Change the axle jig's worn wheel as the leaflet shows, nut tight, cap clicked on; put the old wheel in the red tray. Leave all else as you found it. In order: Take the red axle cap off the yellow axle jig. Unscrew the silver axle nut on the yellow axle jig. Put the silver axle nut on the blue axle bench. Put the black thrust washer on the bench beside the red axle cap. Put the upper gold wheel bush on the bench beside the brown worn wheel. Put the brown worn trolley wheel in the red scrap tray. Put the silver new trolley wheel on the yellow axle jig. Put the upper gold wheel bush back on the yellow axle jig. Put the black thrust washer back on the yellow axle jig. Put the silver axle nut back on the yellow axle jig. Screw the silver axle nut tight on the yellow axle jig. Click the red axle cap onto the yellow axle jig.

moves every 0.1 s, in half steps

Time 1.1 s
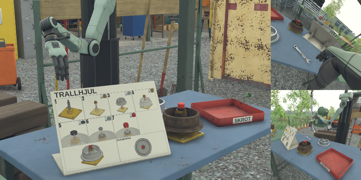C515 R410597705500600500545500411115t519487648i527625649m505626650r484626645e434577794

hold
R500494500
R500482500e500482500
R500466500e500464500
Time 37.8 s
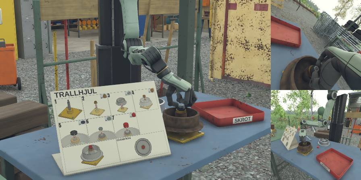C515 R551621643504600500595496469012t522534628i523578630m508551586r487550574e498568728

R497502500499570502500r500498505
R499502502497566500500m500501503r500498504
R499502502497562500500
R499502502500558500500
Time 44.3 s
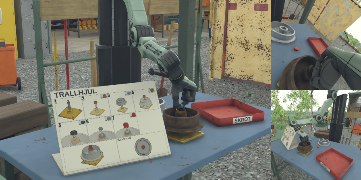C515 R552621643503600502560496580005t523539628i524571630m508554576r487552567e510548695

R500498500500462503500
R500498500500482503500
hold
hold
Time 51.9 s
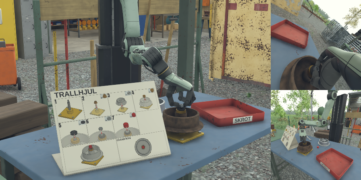C515 R551620643503600500600497505005t522539628i525572630m508554576r487552568e499566722

R503498500502428501500
R503498500503428500500
R503498500503428500500
R503498500502428501500
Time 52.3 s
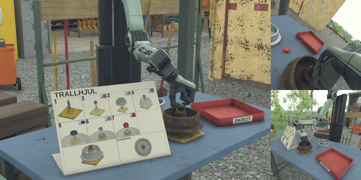C515 R552620643504600501582496557005t522539628i525572630m508554576r487552568e504557705

R502498501500428503500
R502498501500434503500
R502498501503444502500
R502498501503462502500
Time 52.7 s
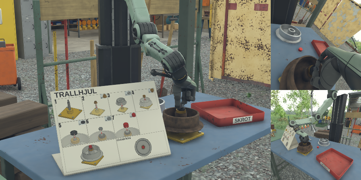C515 R552620644502600503548496588005t522539628i525572630m508554576r487552568e512546692

hold
R500498500500496503500
hold
Rt502510496
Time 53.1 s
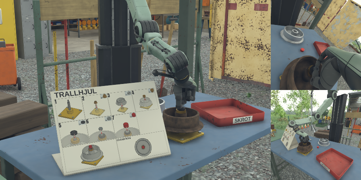C515 R552620644501600503545496589005t522539628i525572630m508554576r487552568e514543690

Rt501505498i500495498
R500498500500502500500t499500500i500499500
R500498500500510500500t500499500i500501500
R500500500500524500500
R498500499500542500500t500499499i500501499
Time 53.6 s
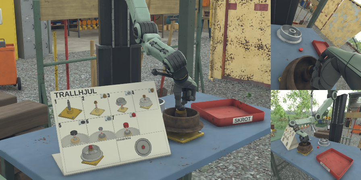C515 R552620643502600503553496585007t522537628i524573631m508554576r487552568e513545692

R498500499500560500500i500501500
R498500499500570500500t500495501i500504500
R497500500498572499500t500497500i500504500
R498500499498572499500m500500501r500500501
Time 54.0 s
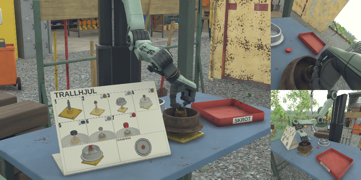C515 R552620643502600502587497549013t522533628i524577630m508554576r487552568e504557705

R498502499498572499500t500501500i499502500m500499506r500498505
R497502500498572499500m500498509r500499506
R497502500500572500500m500498509r500499506
R497502500500572500500m500500507r500499506
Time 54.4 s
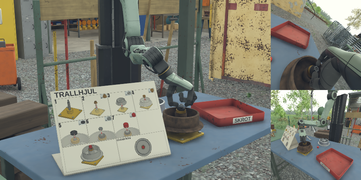C515 R551620643503600501600497496012t522534628i523579630m508552584r487551574e499566722

R497500500498570499500m500501505r500498505
R497500500498570499500r500498504
R499502502497568500500
R499502502497564500500
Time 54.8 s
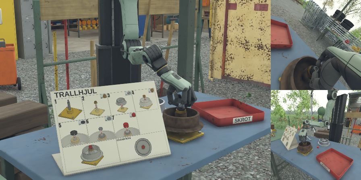C515 R551620643503600499583497445012t522534628i523579630m508553589r487548579e496571738

R499500502497558500500
R499502502499556502500
R499502502499554502500
R499502502499554502500
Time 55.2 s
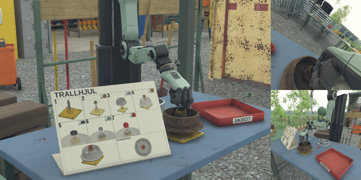C515 R550620643503600498552497415012t522534628i523579630m508553589r487548580e496572746

R499500502499554502500
R499500502499552502500
R499500502499554502500
R502502501499556502500
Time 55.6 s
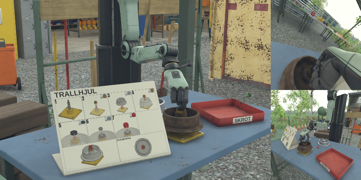C515 R550620643501600496513496401012t522534628i523579630m508553589r487548580e497573748

R502502501502558501500
R500502503502562501500
R502500501500568503500
R502500501502570501500
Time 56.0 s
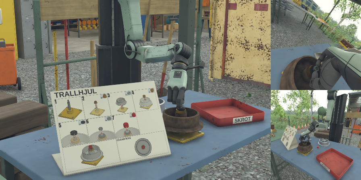C515 R550620644500600496465496406012t522534628i523579630m508553589r487548580e503571743

R503500502502570501500
R502500504502572501500
R502500501502572501500
R502500501503572502500
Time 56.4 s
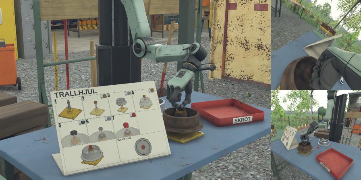C515 R550620644498600496421496438012t522534628i523579630m508553589r487548580e515567732

R502500501503572502500
R503500500504570501500
R502500501504560501500
R502498501503546500500
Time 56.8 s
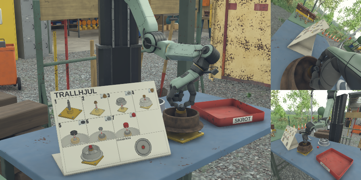C515 R551620644497600498401496485012t522534628i523579630m508553589r487548580e526558719

R500498500502524501500
R499498502
hold
R500500500501500498500
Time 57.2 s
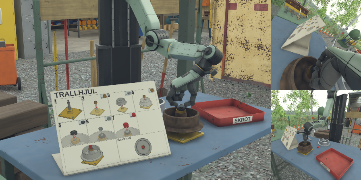C515 R551620645496600499400496496012t522534628i523579630m508553589r487548580e528556716

hold
hold
Rt500502500i500498500
Rt500505500i500495500
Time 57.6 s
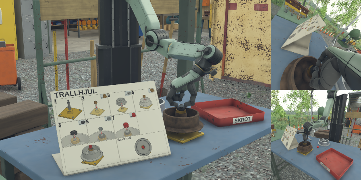C515 R551620644497600500400497496011t522535628i523578630m508553589r487548580e527556715

R500500500500498500500
R500500500500496500500i500495500
R499500502500484500500t500497500i500495500
R497500500500468500500t500499499i500499499
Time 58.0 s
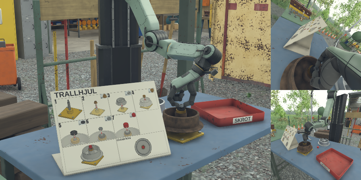C515 R550620644497600499401497487007t522536629i524573631m508553589r487548580e527557717

R497500500500448500500t501504498i501496497m500500498r500500498
R500500500500434500500t501509496i501493496m500500496r500500496
R500500500500430500500t501510496i502491496
R498500499498428499500t501510496i502490496m500500496r500500496
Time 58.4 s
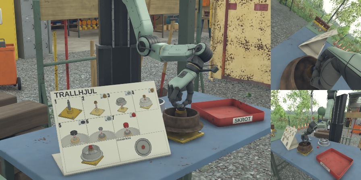C515 R550620644497600499419497441005t522538628i524572630m508553585r487548576e518565728

R498498499497428500500m500500496r500500497
R498498499497428500500m500500496r500500497
R500500497498428499500m500500496r500501497
R500500497498428499500m500500496r500501497
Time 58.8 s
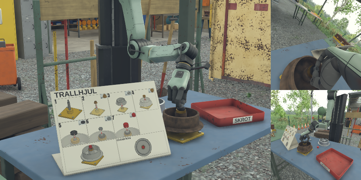C515 R550620644498600498462497407005t522538628i525572630m508553580r487549572e506570740

R498500499498432499500
R500500497498436499500t502510496m500501497r500501497
R500500497500440497500
R501498498500444497500
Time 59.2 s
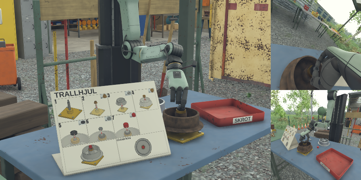C515 R550620643500600497510497401005t522539628i525572630m508554577r487550568e498572747

R501498498498446499500m500501499r500502499
R501498498500446497500
R501498498500446497500
R501500498498446499500
